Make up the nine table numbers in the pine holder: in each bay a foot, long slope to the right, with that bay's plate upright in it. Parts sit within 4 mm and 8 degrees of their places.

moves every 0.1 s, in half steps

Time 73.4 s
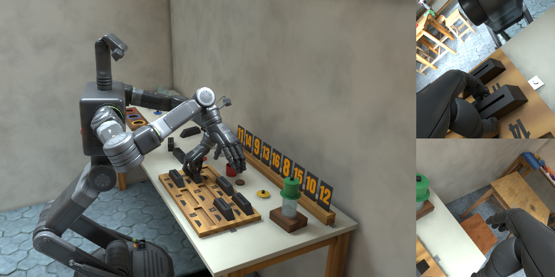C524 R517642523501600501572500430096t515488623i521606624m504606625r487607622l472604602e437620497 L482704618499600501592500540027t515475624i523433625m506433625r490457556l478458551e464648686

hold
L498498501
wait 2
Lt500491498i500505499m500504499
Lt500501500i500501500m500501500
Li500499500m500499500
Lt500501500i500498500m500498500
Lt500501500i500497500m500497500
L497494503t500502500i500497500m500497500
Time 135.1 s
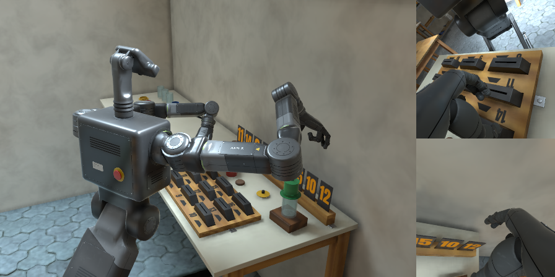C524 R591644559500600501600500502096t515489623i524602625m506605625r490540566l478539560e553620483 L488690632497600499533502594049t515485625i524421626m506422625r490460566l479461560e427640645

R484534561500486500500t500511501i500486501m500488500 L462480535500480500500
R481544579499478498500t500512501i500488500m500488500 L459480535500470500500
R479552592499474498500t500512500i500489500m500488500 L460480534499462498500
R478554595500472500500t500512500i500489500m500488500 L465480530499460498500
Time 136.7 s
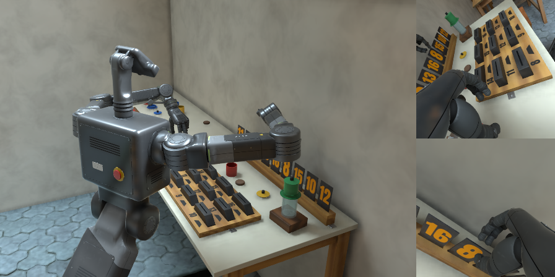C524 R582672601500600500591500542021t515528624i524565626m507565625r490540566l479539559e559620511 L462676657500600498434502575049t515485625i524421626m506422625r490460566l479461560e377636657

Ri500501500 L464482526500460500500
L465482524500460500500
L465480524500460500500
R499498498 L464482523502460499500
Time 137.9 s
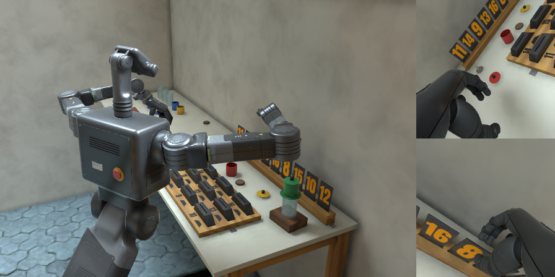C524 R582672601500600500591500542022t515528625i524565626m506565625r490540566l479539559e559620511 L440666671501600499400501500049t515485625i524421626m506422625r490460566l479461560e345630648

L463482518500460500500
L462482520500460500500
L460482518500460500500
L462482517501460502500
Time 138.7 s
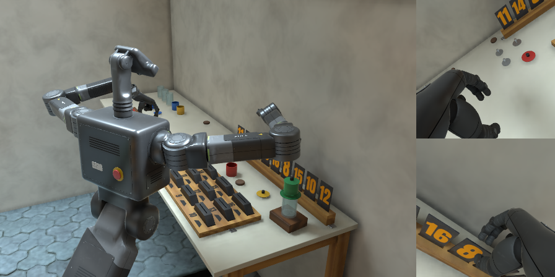C524 R582672601500600500591500542022t515528625i524565626m506565625r490540566l479539559e559620511 L425660679501600500416501446049t515485625i524421626m506422625r490460566l479461560e333627639

L462482517500462500500
L460482515501460502500
L460482515501460502500
L460480515500460500500
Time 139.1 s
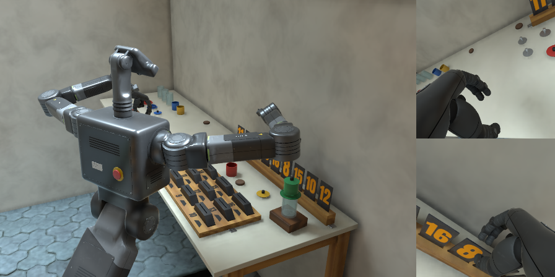C524 R582672601500600500591500542022t515528625i524565626m506565625r490540566l479539559e559620511 L417657683501600500435501424049t515485625i524421626m506422625r490460566l479461560e329627636

L460482515500460500500
L462482514498460501500
L460482515498460501500
L462482517501460502500
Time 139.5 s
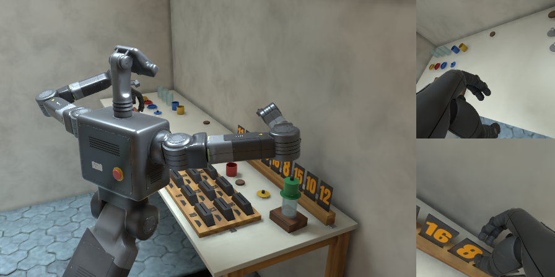C524 R582672601500600500591500542022t515528625i524565626m506565625r490540566l479539559e559620511 L410654686501600500455500411049t515485625i524421626m506422625r490460566l479461560e328626635

L460482515501460502500
L462482514500460500500
L462482514498460501500
L462482514498460501500
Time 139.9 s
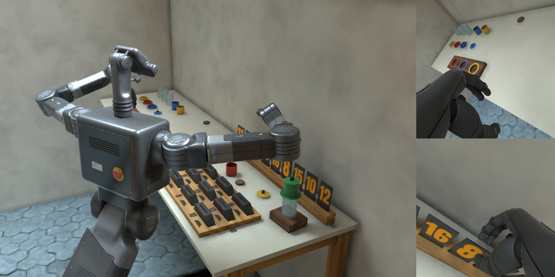C524 R582672601500600500591500542022t515528625i524565626m506565625r490540566l479539559e559620511 L402650689501600500485500401049t515485625i524421626m506422625r490460566l479461560e328626635

L462482514501460502500
L459482514501460502500e501490502
L459482514500460500500
L459482514500460500500
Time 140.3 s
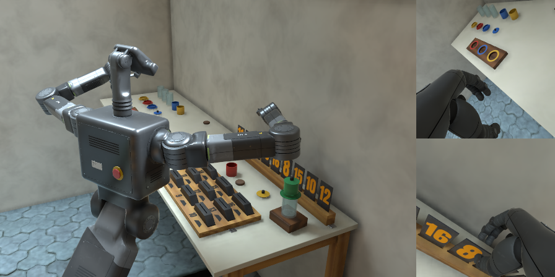C524 R582672601500600500591500542022t515528625i524565626m506565625r490540566l479539559e558619511 L395647692501600500510500401049t515485625i524421626m506422625r490460566l479461560e328624635

L455482515498462501500
L452478517498464501500
L453478516500474500500
L459482514501484502500
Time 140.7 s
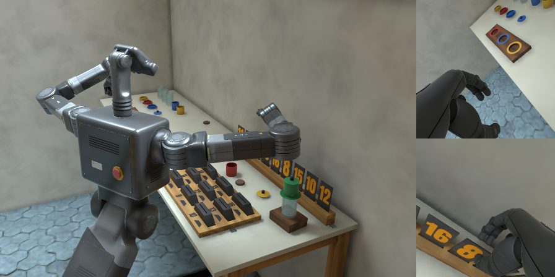C524 R582672601500600500591500542022t515528625i524565626m506565625r490540566l479539559e558620511 L384643696501600500535500406049t515485625i524421626m506422625r490460566l479461560e329624636

L474488506
L490494501
L499498498500500500500
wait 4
L500498497
hold
hold
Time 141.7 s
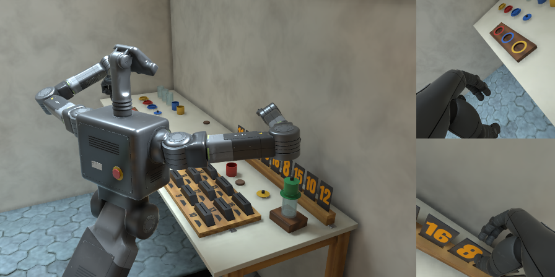C524 R582672601500600500591500542022t515528625i524565626m506565625r490540566l479539559e558620511 L382642697500600500536500407049t515485625i524421626m506422625r490460566l479461560e328624635

L502498499
hold
hold
R507502499
R512506498503500500500
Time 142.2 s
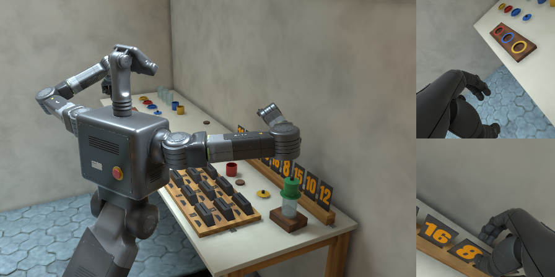C524 R582673601500600500591500542022t515528625i524565626m506565625r490540566l479539559e558620511 L382642697500600500536500407049t515485625i524421626m506422625r490460566l479461560e328624635

R512508498 L500498497
R506510498
R502520499
R499532498
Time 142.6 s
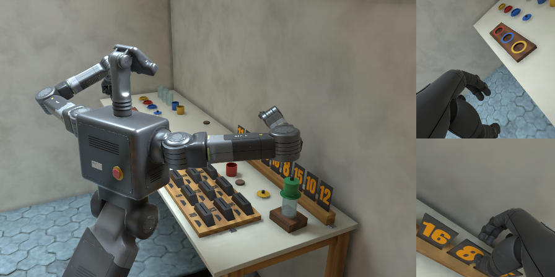C524 R584675601500600501591500542022t515528625i524565626m506565625r490540566l479539559e559621511 L382642696500600500536500407049t515485625i524421626m506422625r490460566l479461560e328624635

R499540498
R499540498
R499526498
hold
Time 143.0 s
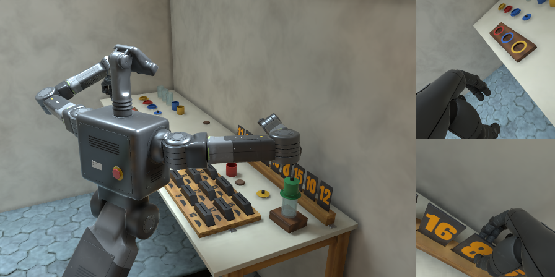C524 R583683601500600501591500542022t515528625i524565626m506565625r490540566l479539559e559624511 L382642697500600500536500407049t515485625i524421626m506422625r490460566l479461560e328624635

hold
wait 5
R500498497t500506500i500494500m500496500
hold
Rt500506500i500494500m500496500
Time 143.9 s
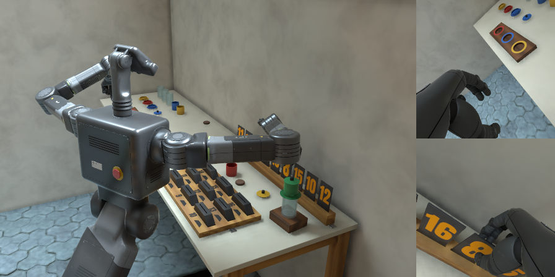C524 R583683601500600501591500542015t515532625i524561626m506562625r490540566l479539559e559624511 L382642697500600500536500407049t515485625i524421626m506422625r490460566l479461560e328624635

Rt500505500i500494500m500496501
Rt500505500i500494500m500496500
Rt500505500i500494500m500495500
Rt500505500i500494500m500494500
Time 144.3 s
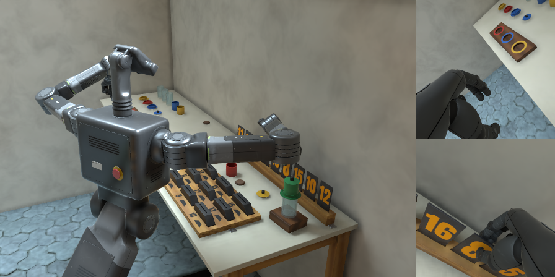C524 R583683601500600501591500542005t515537625i524555626m506558626r490540566l479539559e559624511 L382642697500600500536500407049t515485625i524421626m506422625r490460566l479461560e328624635

Rt500505500
R500490500t500500499i499498499m500495500
R502474499t500506498i498495498m500499499
R494454500t501511496i498494498m500498498r500501498l500500498
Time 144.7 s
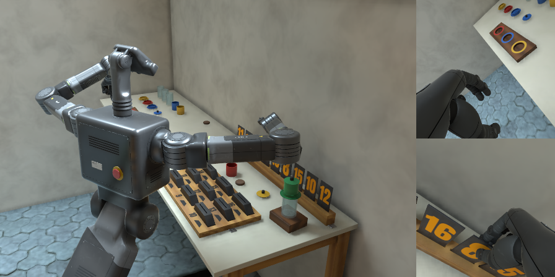C524 R583682601500600501591500542000t515537625i524552626m506553626r490540566l479539559e559623511 L382642696500600500536500407049t515485625i524421626m506422625r490460566l479461560e328624635

R483438499t501514496i499497499m500498498r500500497l501500497
R454440502i500498499r500500497
R420454505t502512496r500500497l501501497e499476511
R394474509m500496498r500500497
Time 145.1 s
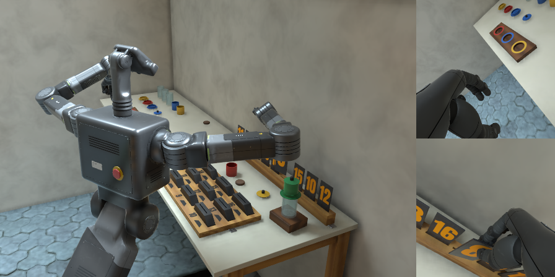C524 R575670602500600501591499542000t514538625i524550626m506554625r490540562l479539556e558619511 L382642696500600500536500407049t515485625i524421626m506422625r490460566l479461560e328624635

R387488510499502498500
R386494511r500500497l500500498
R384498509
R384500509500500500500 Le497494500
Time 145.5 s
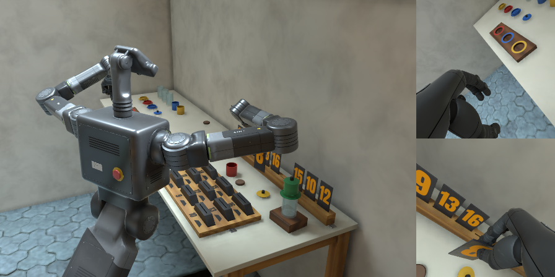C524 R552669604501600501591498541000t514538625i524550625m507554625r490540559l479540554e558617519 L382642697500600500536500407049t515485625i524421626m506422625r490460566l479461560e329624636

R386498508502500499500t503512496i500499499m499496497r500501498l500501498
R384498509
R384500509e481484585
R387498510500500500500r500501499l500501499e469478590
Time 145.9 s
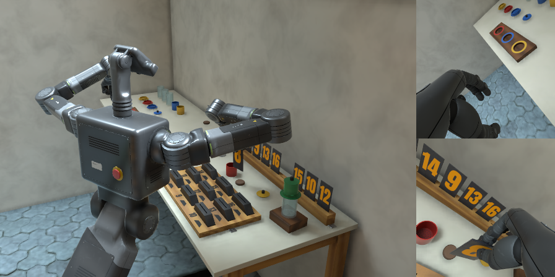C524 R528669606502600502591497541000t514538625i524550625m506554624r490541557l479541552e555614534 L382643697500600500536500407049t515485625i524421626m506422625r490460566l479461560e328624635

R384498509e460466595
R384496509e441444598 Le496494498
R384498509499498498500r499501499e424426599
R386498508e413426592
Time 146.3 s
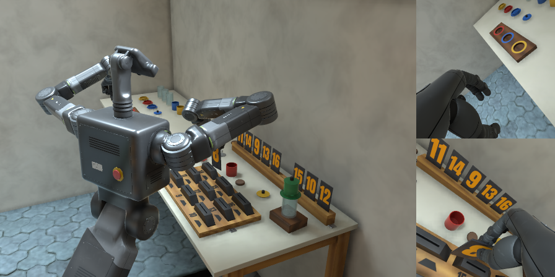C524 R505669608503600502591496542000t514538625i524550625m506554624r490542557l478542551e544603554 L382642697500600500536500407049t515485625i524421626m506422625r490460566l479461560e328624635

R386500508502500499500e402434589
R387498507e401456582
R389498508e403480577
R389504508500500500500
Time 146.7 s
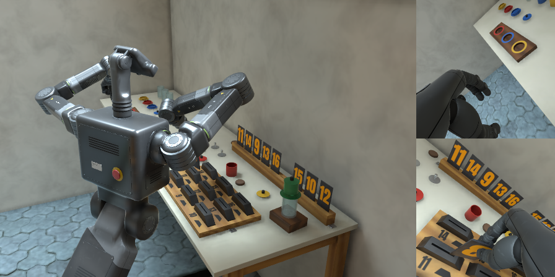C524 R482669610504600502591495541000t514538625i524550625m506554624r490542556l478542551e524594571 L382643697500600500536500407049t515485625i524421626m506422625r490460566l479461560e328624635

R393508507e410528574
R415518505e438556563
R449528502t504512496r500501499e468568546
R480526501e488554526
